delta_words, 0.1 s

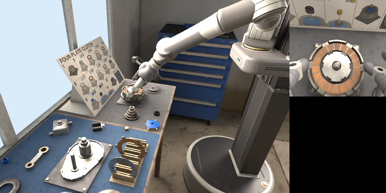R -39 504 933, -54 83 15, 26 -1 97, 110, tips 0 -70 176, 30 96 176, 0 63 178, -30 102 174. Camera 570, 2 51 86, 100 -4 0

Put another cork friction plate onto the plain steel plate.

R down 4 tipaway 0 close 15t500507500i500500500m500490500r500506495
